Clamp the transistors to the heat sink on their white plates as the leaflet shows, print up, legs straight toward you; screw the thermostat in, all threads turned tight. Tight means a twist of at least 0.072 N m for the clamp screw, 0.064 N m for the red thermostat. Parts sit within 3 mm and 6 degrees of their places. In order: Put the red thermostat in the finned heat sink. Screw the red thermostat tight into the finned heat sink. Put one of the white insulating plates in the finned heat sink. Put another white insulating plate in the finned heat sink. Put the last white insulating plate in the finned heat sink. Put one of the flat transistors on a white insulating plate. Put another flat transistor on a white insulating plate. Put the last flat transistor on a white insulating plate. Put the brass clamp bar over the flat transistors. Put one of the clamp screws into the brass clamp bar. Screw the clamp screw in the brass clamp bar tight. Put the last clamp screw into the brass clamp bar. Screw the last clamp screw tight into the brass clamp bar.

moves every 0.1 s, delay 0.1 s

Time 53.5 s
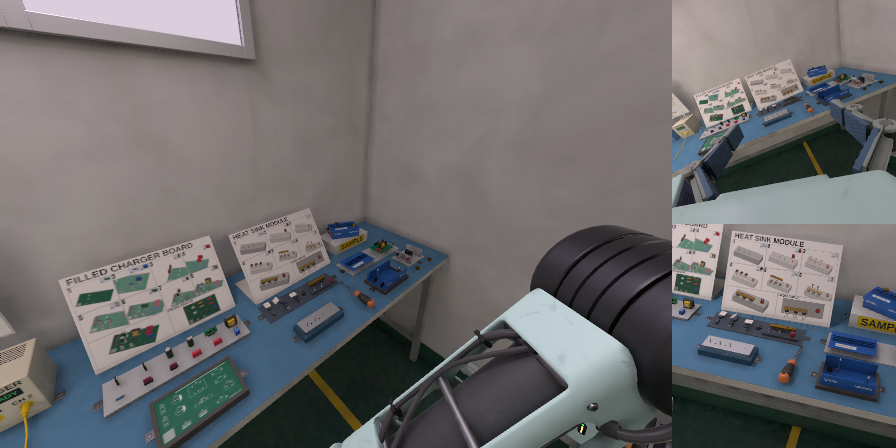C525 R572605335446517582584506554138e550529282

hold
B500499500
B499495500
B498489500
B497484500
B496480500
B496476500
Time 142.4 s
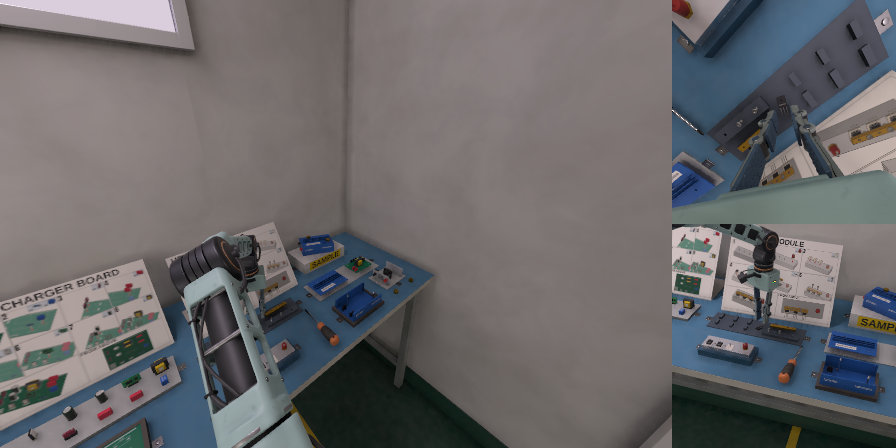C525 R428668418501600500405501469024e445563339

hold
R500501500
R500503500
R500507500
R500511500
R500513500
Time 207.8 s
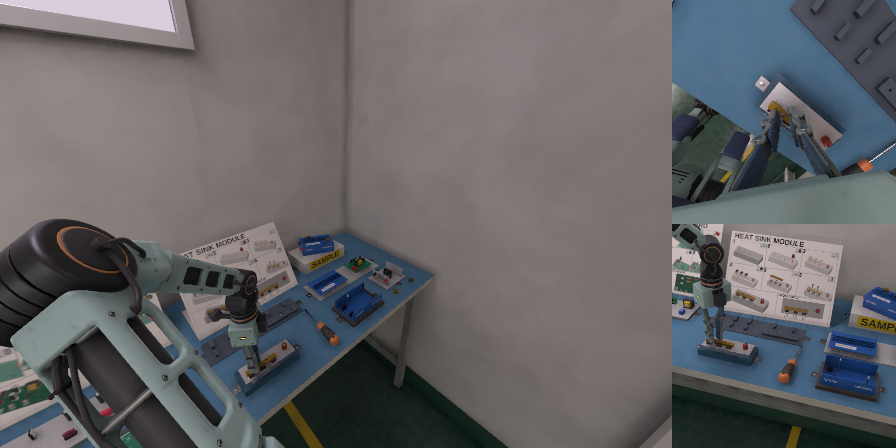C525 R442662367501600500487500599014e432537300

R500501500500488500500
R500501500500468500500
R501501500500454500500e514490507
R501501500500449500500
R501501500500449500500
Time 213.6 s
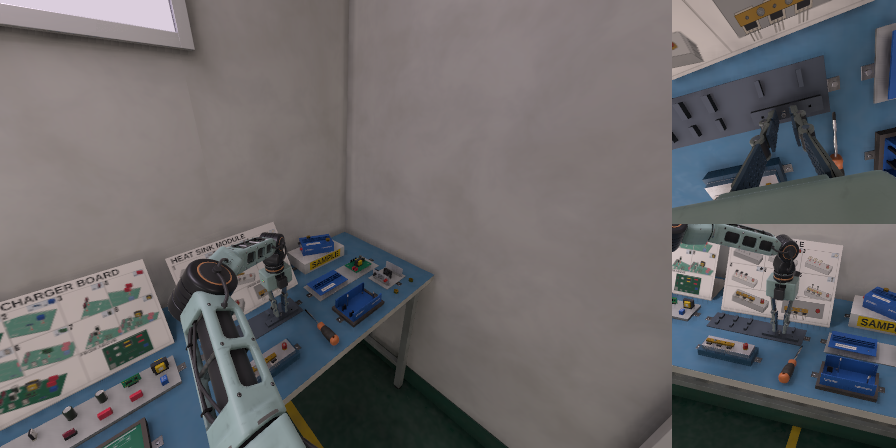C525 R448669424501600500574499568022e439575340

R500502500
R500501500
R500500500500500500486
hold
R500500500
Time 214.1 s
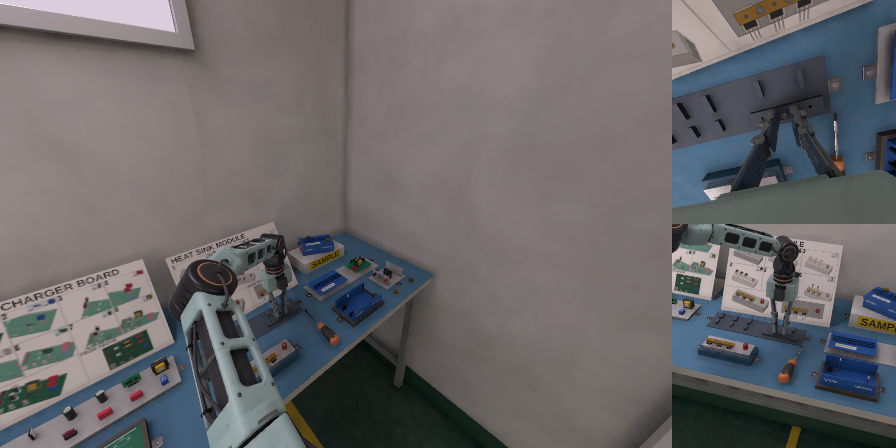C525 R448669425501600500574499568013e439576340

hold
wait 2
R500499500500500500497
R500497500
R500495500
R500494500
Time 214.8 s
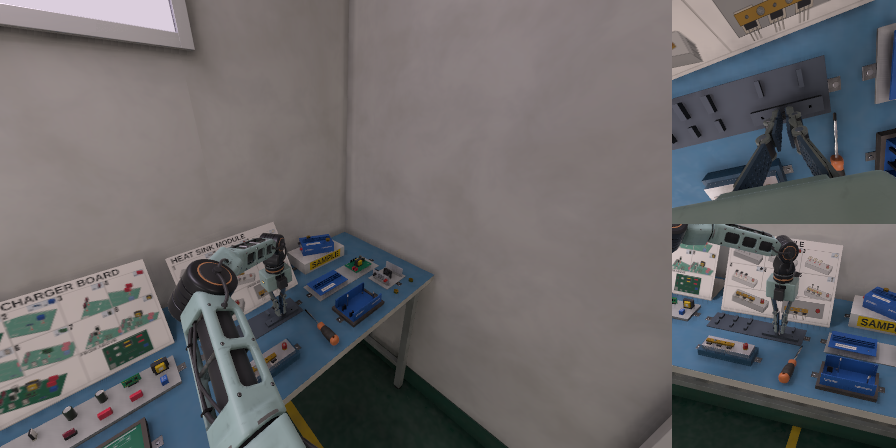C525 R448668425501600500574499568008e439575340

R500494500
R500493500500499500500
R500491499500495500500
R500490499500489500500
R500490497500482500500
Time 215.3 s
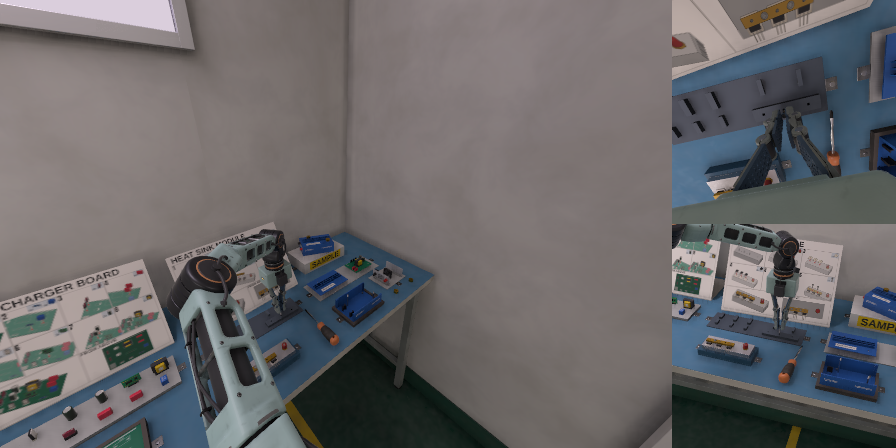C525 R448664424501600500570499572008e439572339

R500489495500476500500
R500489492500472500500
R500490489500470500500e497485490
R499491487500468500500e496485489
R500492486500465499500
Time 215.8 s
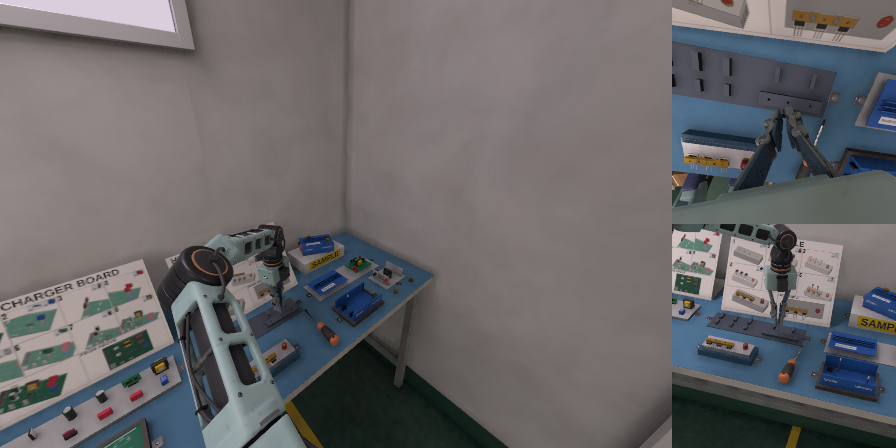C525 R448658419500600500521500598008e439564335

R500493485500463499500
R500494484500462500500
R501495484500460500500
R500495484500458499500
R499496484500457499500
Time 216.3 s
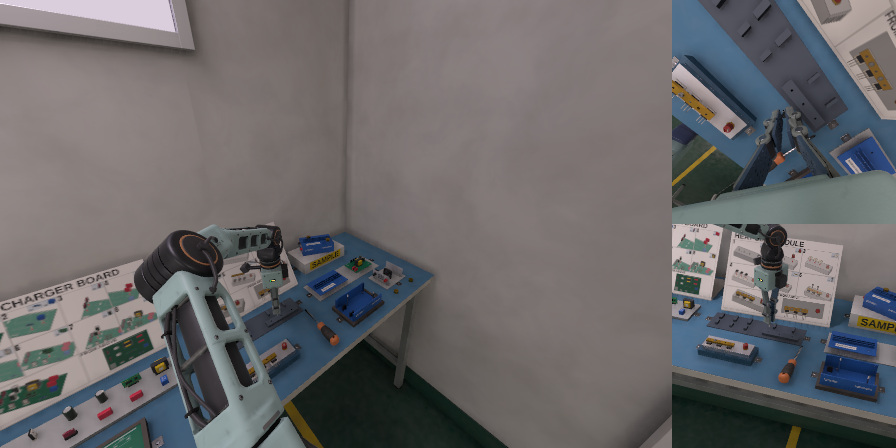C525 R448655412500600501456499590008e440552329

R499497483500456500500e506481489
R501497483500455500500e508482490
R501497483500454499500e511481491
R500497483500453499500e513481492
R500498484500452500500e514482493
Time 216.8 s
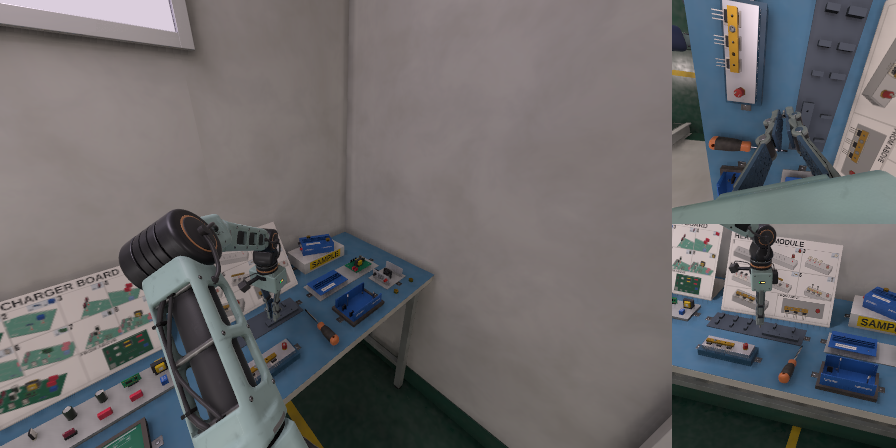C525 R448653402500600501403500524008e446541323

R500499484500452500500
R500499483500452499500
R500499483500452499500
R500499483500452500500
R501499483500452500500
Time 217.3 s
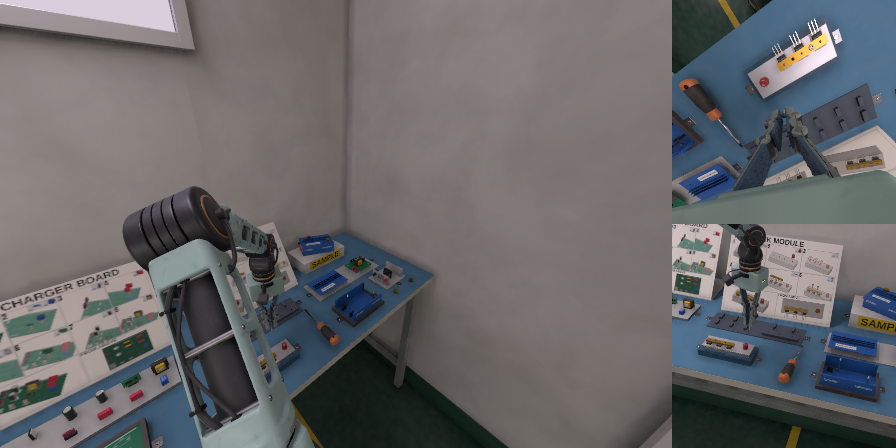C525 R448653392499600501428500431008e455532320

R501500483500452499500
R500501483500453499500
R500501484500454500500e511491495
R500500485499455500500
R500501486500456499500
